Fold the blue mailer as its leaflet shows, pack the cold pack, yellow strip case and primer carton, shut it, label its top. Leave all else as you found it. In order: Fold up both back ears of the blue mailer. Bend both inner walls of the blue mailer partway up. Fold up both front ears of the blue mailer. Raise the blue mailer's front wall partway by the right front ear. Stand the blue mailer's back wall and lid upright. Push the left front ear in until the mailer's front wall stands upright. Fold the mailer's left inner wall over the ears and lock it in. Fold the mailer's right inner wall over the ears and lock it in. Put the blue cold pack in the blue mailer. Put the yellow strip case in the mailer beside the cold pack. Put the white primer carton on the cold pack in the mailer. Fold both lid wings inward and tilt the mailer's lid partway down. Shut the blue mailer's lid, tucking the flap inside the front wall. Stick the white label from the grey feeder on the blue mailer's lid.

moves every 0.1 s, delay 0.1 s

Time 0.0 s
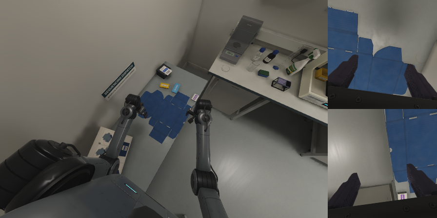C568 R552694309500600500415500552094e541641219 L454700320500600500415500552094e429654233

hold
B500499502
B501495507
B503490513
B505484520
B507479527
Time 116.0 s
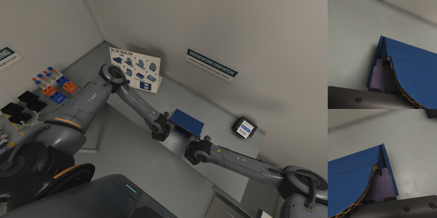C568 R555689279539567563580509441002e597596227 L513689306539567564589491455002e447594319

R500503500503500498500 L499504500
hold
R501500500
hold
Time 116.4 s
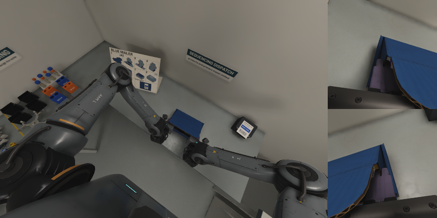C568 R555690279540565565581509442002e596595229 L513690306540564565589491454002e450593318

R501500500500500500520
hold
hold
hold
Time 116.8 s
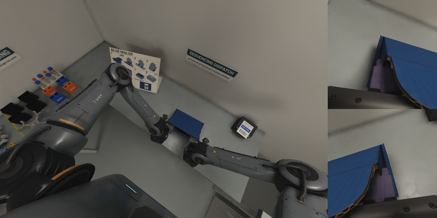C568 R556690279540565565581509442003e596595230 L513690306540564565588491454002e450593318

hold
hold
R499498497
R497488485497498501500
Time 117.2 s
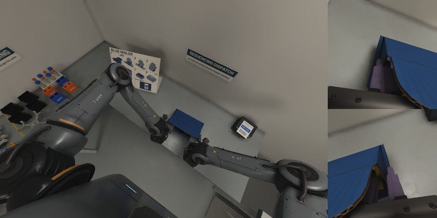C568 R556690279540565565581509442022e596595229 L513690306540564565589491454002e450593318

R497479473493496504500
R511481470486495512500e537467464
R521485474480494521500e542447452
R515476482476493523500e533449457
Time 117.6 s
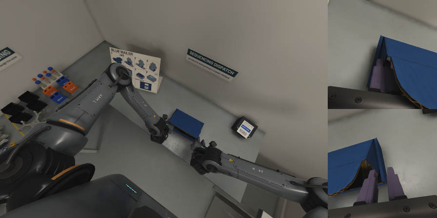C568 R560682267522582553583512446022e611584212 L513690306540564565589491454002e450593318

R502467486473492522500e517456475
R491461492472493520500e504458498
R483459498472494517500
R467469511479496508500
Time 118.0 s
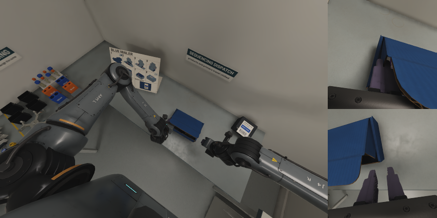C568 R557666263491598516585516449022e614566209 L513690306540564565589491454002e450593318

R452483525487499500500
R447496531492500495500e450493571
R451503530495500493500e446492563
R464510522497500494500e454500545
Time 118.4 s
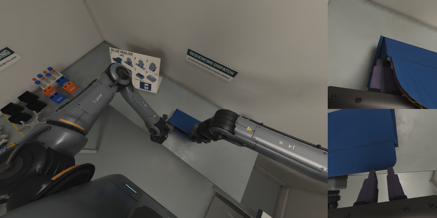C568 R536663275496600502586504448022e594562237 L513690306540564565588491454002e450593318

R477513514498500496500e469506527
R489509506499500498500
R497503502
R500501500
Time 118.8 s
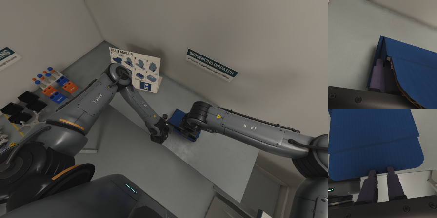C568 R530666279500600500586500448022e585564244 L513690306540564565589491455002e450593318

hold
L501500500500500500520
hold
hold
hold
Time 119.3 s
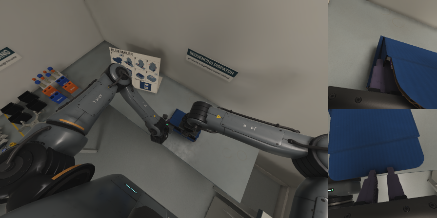C568 R530666278500600500586500448022e585564244 L513690306540564565589491455012e450593318

hold
L500500500
L498498498
L490488488500501501500
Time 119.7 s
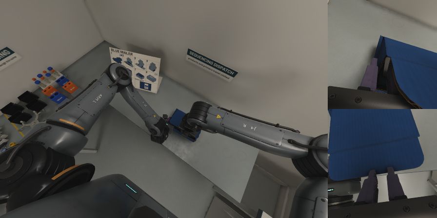C568 R530666279500600500586500448022e585564244 L513690305540564565589491454022e450593318

L480478483499502504500
L469481500491504507500
L466490522482505510500e452452515
L487497534476506507500e446457509
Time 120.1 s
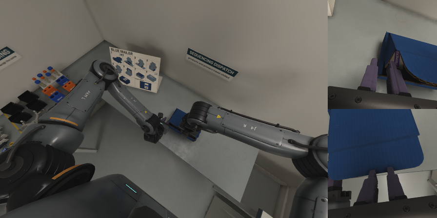C568 R530666279500600500586500448022e585564244 L500683308536579550586492450022e431586322

L510505534472506502500e452482500
R497508495 L531508533472507499500e478500498
R494517491 L544510532474507498500e510506500
R492525487 L551509529476506498500e535505502
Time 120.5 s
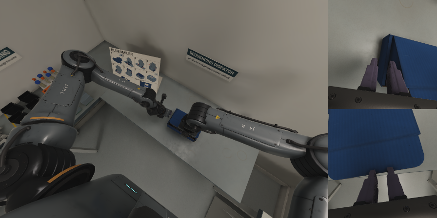C568 R528670277500600500586500448022e585566244 L512686320539591515582473449022e422583322

R491531485 L553509526478506499500
R492535486 L556510517481505499500
R493536488 L557512505483505499500
R495536490 L555515490487504499500
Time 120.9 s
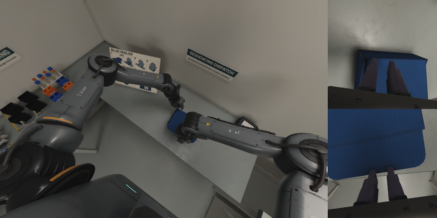C568 R525684271500600500586500448022e582577246 L536691328541590484577457453022e447588320

R496535492 L551517480492503500500
R497530494e492517502 L534525480
R498525496e493515501 L515532487499500500500
R499524501e494515500 L500528493
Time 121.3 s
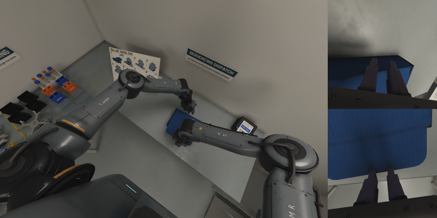C568 R523699268500600500586500448022e579585246 L552703320540588475576453455022e466598311

R502524505 L496517494
R505520508496500503500 L497508497
R505517509491500505500
R503515505489500506500
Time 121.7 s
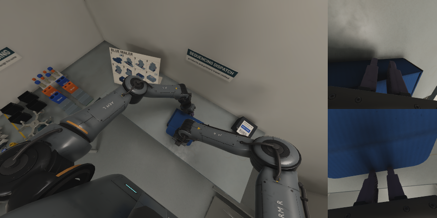C568 R525707271496600493586500448022e577591246 L552706319540588476576453454022e466601309

R499514499489500507500
R499513497491500506500
R501510499493500504500
R502498503498500501500
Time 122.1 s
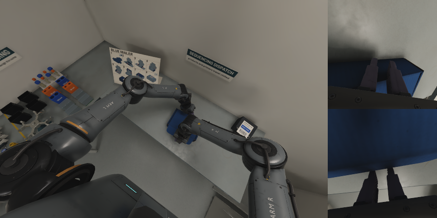C568 R524712270487597479586500449022e574596246 L552706319540588476576453454022e466601309

R505486507503500498500
R508477514509501495500
R511473518513501492500
R512475520513500492500
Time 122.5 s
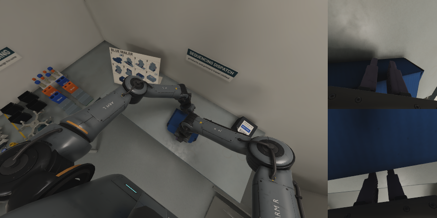C568 R527704274494599489586500449022e578590246 L551706319540588476576453454022e466601309

R512480521511500493500
R513487522510500494500
R513493523511500494500
R512497521510500494500e498492503
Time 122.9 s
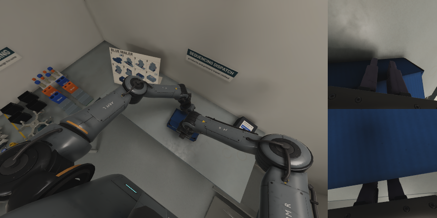C568 R533698284504600507586500449022e579584247 L551706319540588476576453454022e466601309

R511500517509500495500
R507505512508500495500
R503509505506500496500
R499511500505501497500
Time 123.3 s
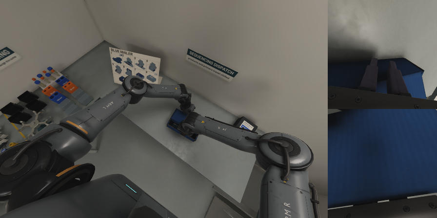C568 R535700288510598516586500449022e577584248 L551706319540588476576453454022e466601309

R499511496504501497500
R499508496503500498500
hold
hold
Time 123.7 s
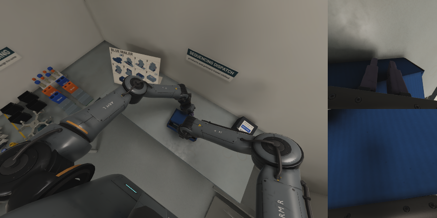C568 R535703287513597521586500449022e577587248 L551706319540588476576453454022e466601309

L499487500
L499473501500499500500
L497463503
L492461501501499501500
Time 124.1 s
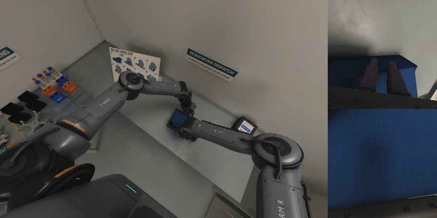C568 R535703287513597521586500449022e577587248 L551696319541588477576453455022e461595314

L482465494501499503500
L472473486502499504500e473476516
L467479483502500505500
L467485483502500505500
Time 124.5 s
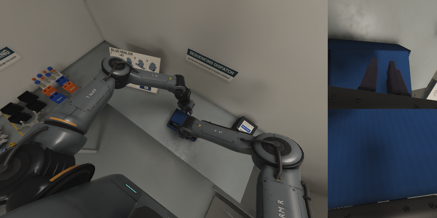C568 R535703287513597521586500449022e577586248 L540683314536591480579459455022e449584320

L476497486502500503500
L484509488501501502500
L491513491
R500500500501500500500 L495512493
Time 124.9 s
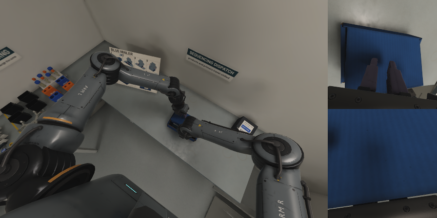C568 R535703287513597521586500449022e577586248 L532684309533593482580463454022e443584322

R500499500505499497500 L497512494
R500497500509498494500e499505499 L498512495
R500496499511499493500e502510496 L497513495
R500495499511500494500e499508498 L498512496
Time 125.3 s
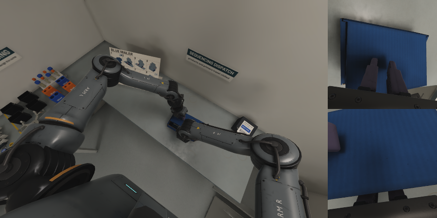C568 R535702287520592534587500450022e577589247 L531690307533593481580462454022e443587321

R498490497509500495500e498502501 L499508498
R495484493506500496500
R490482483504500497500
R488484474504501500500 L499504499
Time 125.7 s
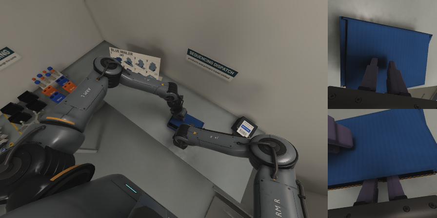C568 R532696283524588542587500450022e576589247 L531690306532593481580463454022e443588321

R499489476507506510500 L498508498
R513492482509511520500 L498512497
R522492486510513524500e564487450 L501512498
R521491488511513523500e562494439 L501511498
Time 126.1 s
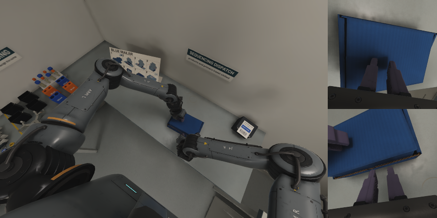C568 R536692275509586550576527440022e594586235 L530694306532593481580463453022e444590320

R522491489511513522513e553502431 L500510499
R529492491512515521500e543510425 L500509499
R537493494514517520500e533516421 L500508500
R549495497517520515500e520526419 L500506500
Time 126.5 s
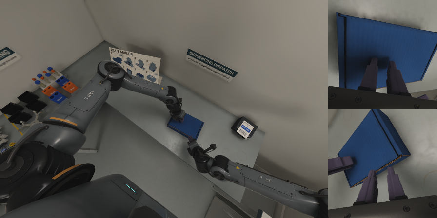C568 R548688271497577564547557433035e613590204 L530698305532593481580463453022e445592319

R563498499518524509500e508531422 L500502500
R572502499517527505500e498531434 L499489502500500501500
R575503500516527503500e494524455 L499475506501500502506
R574503500516527503500e494516477 L497473519504500505500
